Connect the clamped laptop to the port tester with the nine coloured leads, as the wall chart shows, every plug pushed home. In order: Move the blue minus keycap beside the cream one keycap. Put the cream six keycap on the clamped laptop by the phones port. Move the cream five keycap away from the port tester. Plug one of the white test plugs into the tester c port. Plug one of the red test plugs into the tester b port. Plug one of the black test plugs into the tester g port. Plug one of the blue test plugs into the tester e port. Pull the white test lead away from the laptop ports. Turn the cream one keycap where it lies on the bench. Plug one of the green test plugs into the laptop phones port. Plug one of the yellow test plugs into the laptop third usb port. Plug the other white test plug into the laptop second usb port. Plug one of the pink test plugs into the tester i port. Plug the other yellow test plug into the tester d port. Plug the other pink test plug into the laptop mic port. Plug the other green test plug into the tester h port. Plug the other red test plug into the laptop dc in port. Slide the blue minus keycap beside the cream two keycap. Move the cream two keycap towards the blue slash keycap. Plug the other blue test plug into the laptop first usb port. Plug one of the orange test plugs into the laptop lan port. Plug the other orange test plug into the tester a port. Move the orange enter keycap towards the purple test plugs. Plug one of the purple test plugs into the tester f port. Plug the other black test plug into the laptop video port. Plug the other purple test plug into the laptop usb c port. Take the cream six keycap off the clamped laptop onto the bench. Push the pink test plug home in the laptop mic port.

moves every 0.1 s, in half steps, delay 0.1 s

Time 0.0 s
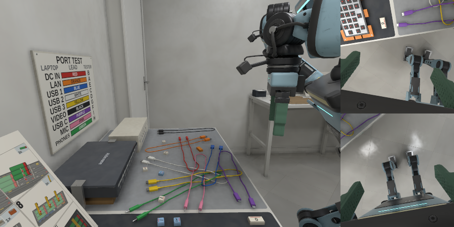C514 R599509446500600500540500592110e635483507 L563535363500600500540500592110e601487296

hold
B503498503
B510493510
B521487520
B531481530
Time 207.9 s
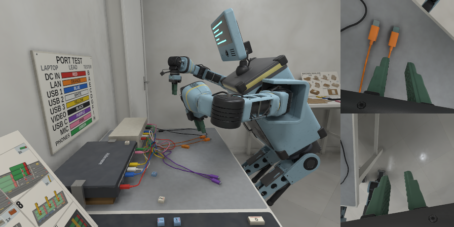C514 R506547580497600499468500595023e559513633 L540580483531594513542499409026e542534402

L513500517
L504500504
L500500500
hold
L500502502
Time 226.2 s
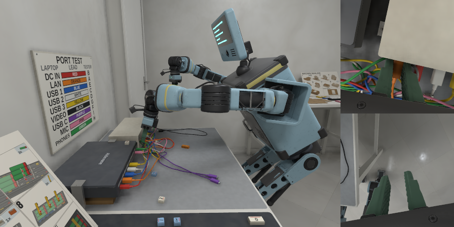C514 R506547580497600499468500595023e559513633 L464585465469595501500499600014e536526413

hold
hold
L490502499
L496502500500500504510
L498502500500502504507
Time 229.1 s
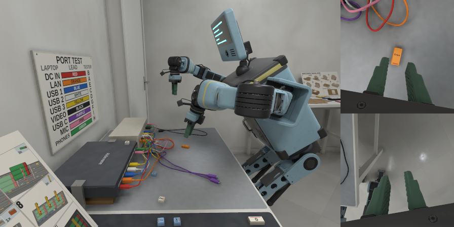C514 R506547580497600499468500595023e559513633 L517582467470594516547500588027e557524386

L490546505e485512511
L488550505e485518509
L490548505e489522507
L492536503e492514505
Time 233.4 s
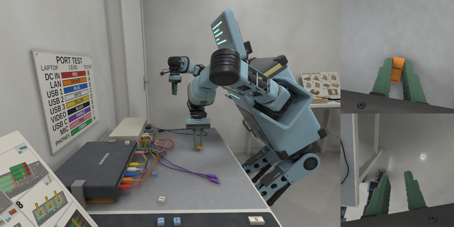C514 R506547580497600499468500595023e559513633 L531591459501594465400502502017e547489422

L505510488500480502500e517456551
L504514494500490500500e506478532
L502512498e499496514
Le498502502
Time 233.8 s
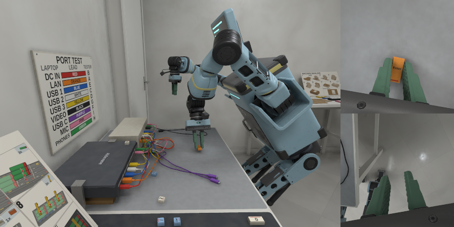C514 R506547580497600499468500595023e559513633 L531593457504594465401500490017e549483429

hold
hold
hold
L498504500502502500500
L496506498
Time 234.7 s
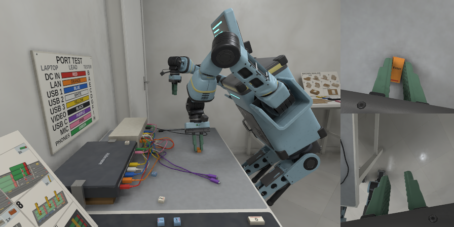C514 R506548580497600499468500595023e559513633 L530595456503594466400501492017e548486427

L498502500500502500507
hold
L500500500
L502498500
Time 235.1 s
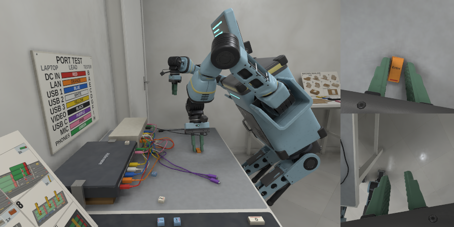C514 R506547580497600499468500595023e559513633 L530595456503594466400500493024e548487427

L502484500e505502480
L500468500e510504465
L500462500e511506461
L500464500e510508465
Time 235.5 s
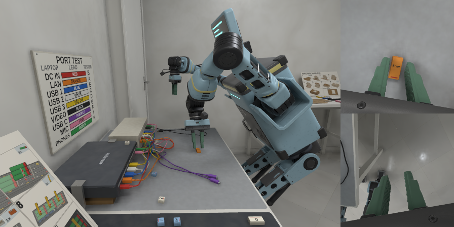C514 R506547580497600499468500595023e559513633 L530589456503594466400500493024e549487420

L498480500e505506480
L498494500
hold
hold
L501486486e508508474
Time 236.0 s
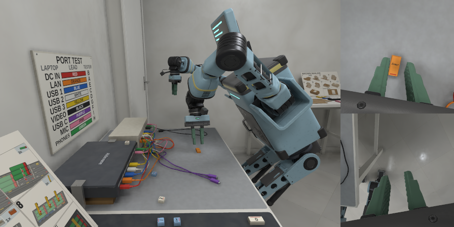C514 R506547580497600499468500595023e559513633 L530586456503594466400500493024e550488418

L500474468e520516443
L500472448e529526422
L501474432500498500500e536540408
L503484424500486500500e540550409
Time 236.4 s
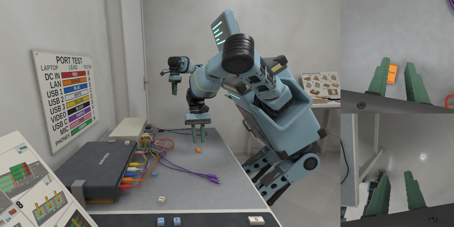C514 R506547580497600499468500595023e559513633 L530582450503594466400500493024e554491407

L503494422500476500500e540560417
L503498422498470500500e539568425
L503500422498468500500e543566433
L503500422498468500500e546562441
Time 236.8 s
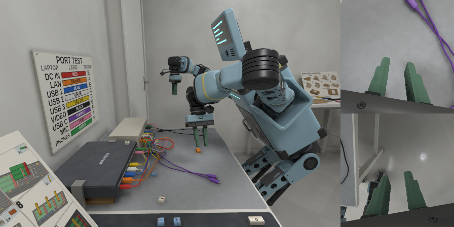C514 R506548580497600499468500595023e559513633 L530580430509594467403500474024e566508384

L503498422498468500500e546562449
L505498424500468500500e547556457
L503500424500468500500e547552463
L503500430498470500500e538546473
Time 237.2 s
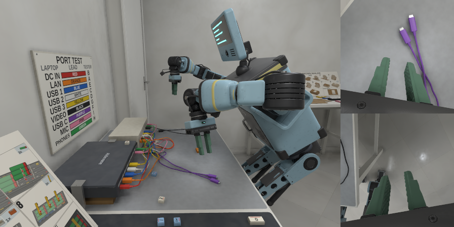C514 R506547580497600499468500595023e559513633 L531579413517594471413501451024e577521374

L502500438498474500500e533530480
L501498452498480500500e525514488
L500498466498486500500e517504493
L501500482498492500500e508502497
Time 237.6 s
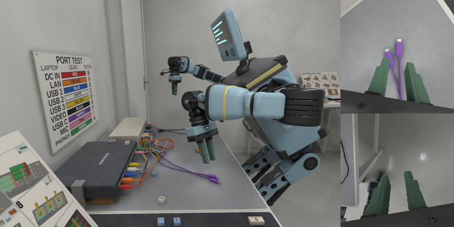C514 R506547580497600499468500595023e559513633 L532579400522594474423500436024e583525370

hold
hold
hold
L506508496500500500497
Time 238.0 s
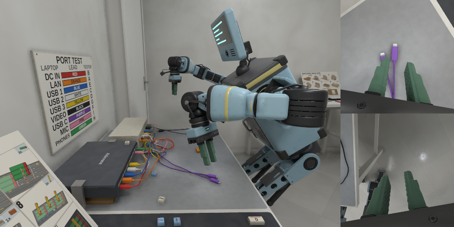C514 R506547580497600499468500595023e559513633 L532579399523594474425500434024e583525370

L513516491502498500500
L515526487502496502500
L515534487500496502500
L513540489
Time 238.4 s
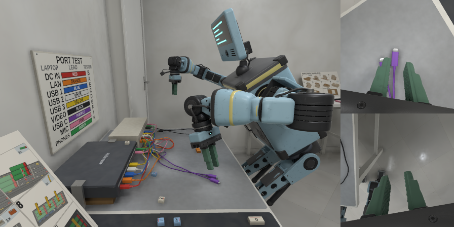C514 R506547580497600499468500595023e559513633 L535585397523594475426500433021e587529369

L509540491
L509536491
L507530492
L504524494
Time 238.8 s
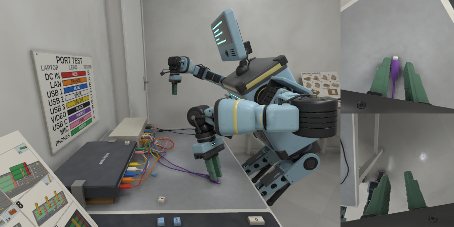C514 R506547580497600499468500595023e559513633 L537593395523594475426500432021e589531368

L502516498
L498508502
L493502508
L491500509
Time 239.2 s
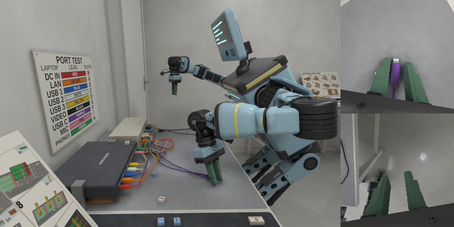C514 R506547580497600499468500595023e559513633 L536595395523594475426500432021e588532368

L491500509
hold
hold
L500500500500500500479
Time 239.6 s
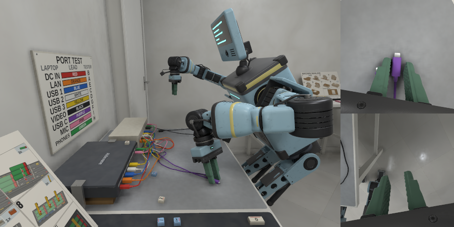C514 R506547580497600499468500595023e559513633 L535595396523594475426500432021e586531369

hold
hold
hold
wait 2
L500478500
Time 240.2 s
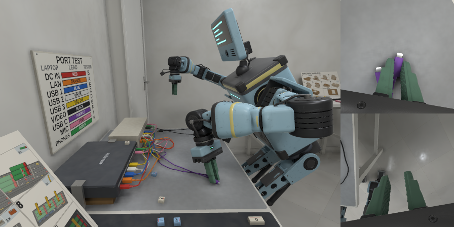C514 R506547580497600499468500595023e559513633 L535595396523594475426500432012e586531369

L500452502500506500500
L495426510500526500500
L491410521500544498500
L485408537500552498500
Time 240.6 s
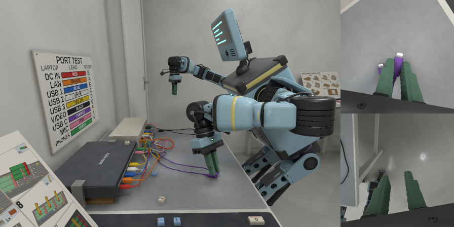C514 R506547580497600499468500595023e559513633 L535582398519594472418500443012e586528369

L482416551500554500500
L480426563500552500500
L477434573500552500500
L474444582500554500500e450448535
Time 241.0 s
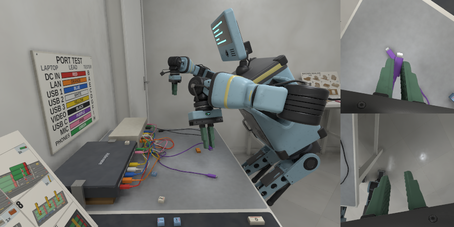C514 R506547580497600499468500595023e559513633 L531564410506594467402499481012e578520373

L474456588500554500500
L471470594502552500500
L471482598502552498500
L469490600500554500500e444466552
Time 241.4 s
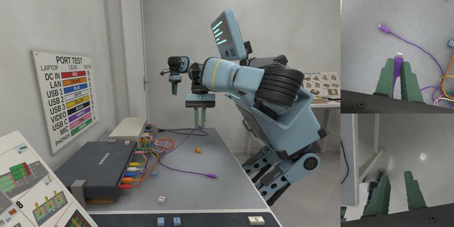C514 R506547580497600499468500595023e559513633 L525556430492594467402499522012e565510383

L469492600502554500500e448468557
L471492600502552500500e450476557
L471494602502552500500e450482559
L467498600502554500500e452488561
